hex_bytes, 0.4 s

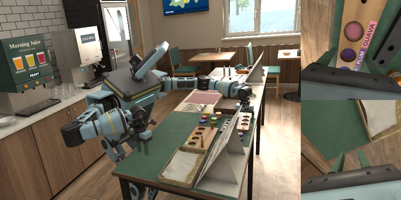R -113 636 1047, -1 100 0, 75 1 -66, 41. L 561 746 1485, -1 100 1, -90 -1 44, 91. Base. Camera 769, -4 33 94, 99 12 0

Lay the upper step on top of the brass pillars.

800800800800800800A1B7FD7FE81A8018007F22C8800800800
